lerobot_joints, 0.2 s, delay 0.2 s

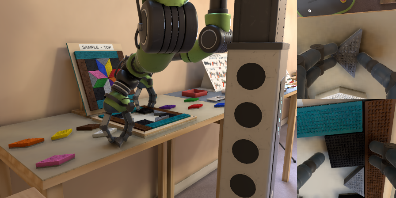R joints 17 -7 91 40 -88 83, 408 -246 34, 0 0 -100, -22 -97 0, 65, tips 0 -41 145, 12 41 146, -12 41 146. L joints -44 -19 97 -37 -95 -66, 282 118 15, 0 0 -100, 38 93 0, 28, tips 0 24 145, 12 -21 147, -12 -22 146. Torso joints 816. Base. Camera -226 751 303, 51 -84 -20, -85 -52 0
{"right_j1.pos": 16.7, "right_j2.pos": -7.3, "right_j3.pos": 91.0, "right_j4.pos": 39.8, "right_j5.pos": -87.7, "right_j6.pos": 83.1, "right_grip.pos": 51, "right_thumb_x.pos": 0.0, "right_thumb_y.pos": -41.1, "right_thumb_z.pos": 145.1, "right_index_x.pos": 11.5, "right_index_y.pos": 40.9, "right_index_z.pos": 146.3, "right_middle_x.pos": -11.5, "right_middle_y.pos": 40.8, "right_middle_z.pos": 146.3, "left_j1.pos": -43.9, "left_j2.pos": -18.8, "left_j3.pos": 97.4, "left_j4.pos": -36.8, "left_j5.pos": -94.7, "left_j6.pos": -66.1, "left_grip.pos": 22, "left_thumb_x.pos": 0.0, "left_thumb_y.pos": 24.0, "left_thumb_z.pos": 145.2, "left_index_x.pos": 11.5, "left_index_y.pos": -21.3, "left_index_z.pos": 146.9, "left_middle_x.pos": -11.5, "left_middle_y.pos": -21.7, "left_middle_z.pos": 146.4, "t1.pos": 815.8, "forward.pos": 0.0, "left.pos": 0.0, "turn_left.pos": 0.0}

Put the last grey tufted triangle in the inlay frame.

{"right_j1.pos": 17.7, "right_j2.pos": -8.2, "right_j3.pos": 95.0, "right_j4.pos": 39.9, "right_j5.pos": -89.3, "right_j6.pos": 86.3, "right_grip.pos": 53, "right_thumb_x.pos": 0.0, "right_thumb_y.pos": -41.4, "right_thumb_z.pos": 145.1, "right_index_x.pos": 11.5, "right_index_y.pos": 41.6, "right_index_z.pos": 146.3, "right_middle_x.pos": -11.5, "right_middle_y.pos": 41.6, "right_middle_z.pos": 146.4, "left_j1.pos": -44.8, "left_j2.pos": -19.1, "left_j3.pos": 102.3, "left_j4.pos": -37.4, "left_j5.pos": -97.8, "left_j6.pos": -69.8, "left_grip.pos": 11, "left_thumb_x.pos": 0.0, "left_thumb_y.pos": 16.9, "left_thumb_z.pos": 143.4, "left_index_x.pos": 11.5, "left_index_y.pos": -15.3, "left_index_z.pos": 145.0, "left_middle_x.pos": -11.5, "left_middle_y.pos": -16.8, "left_middle_z.pos": 145.4, "t1.pos": 815.8, "forward.pos": 0.1, "left.pos": -0.1, "turn_left.pos": 0.0}
